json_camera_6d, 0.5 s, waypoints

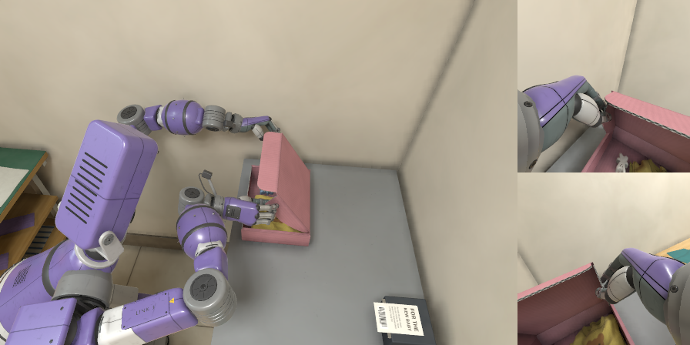R 30 92 1009, 73 -5 69, 66 31 -68, 10, tips 17 37 123, 18 67 127, 4 57 123, -13 60 121. L 59 -99 1176, 63 74 23, -70 67 -22, 0, tips 18 -42 124, 18 -60 127, 5 -51 124, -12 -48 121. Base. Camera 1002, 1 -67 -74
{"right": {"position": [0.030, 0.092, 1.009], "rotation": [0.182, -0.949, -0.259, 0.663, 0.313, -0.680], "gripper": 0.010, "thumb": [0.017, 0.037, 0.123], "index": [0.018, 0.067, 0.127], "middle": [0.004, 0.057, 0.123], "ring": [-0.013, 0.060, 0.121]}, "left": {"position": [0.059, -0.099, 1.176], "rotation": [0.321, 0.019, -0.947, -0.704, 0.674, -0.225], "gripper": 0.000, "thumb": [0.018, -0.042, 0.124], "index": [0.018, -0.060, 0.127], "middle": [0.005, -0.051, 0.124], "ring": [-0.012, -0.048, 0.121]}, "base": [0.000, 0.000, 0.000]}

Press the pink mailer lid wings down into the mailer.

{"right": {"position": [0.022, 0.096, 1.022], "rotation": [0.094, -0.962, -0.257, 0.685, 0.250, -0.685], "gripper": 0.000, "thumb": [0.018, 0.046, 0.121], "index": [0.020, 0.040, 0.118], "middle": [0.004, 0.057, 0.123], "ring": [-0.013, 0.060, 0.121]}, "left": {"position": [0.051, -0.087, 1.181], "rotation": [0.258, -0.002, -0.966, -0.713, 0.675, -0.192], "gripper": 0.000, "thumb": [0.008, -0.061, 0.115], "index": [0.020, -0.035, 0.117], "middle": [0.005, -0.046, 0.122], "ring": [-0.012, -0.049, 0.121]}, "base": [0.000, 0.000, 0.000]}
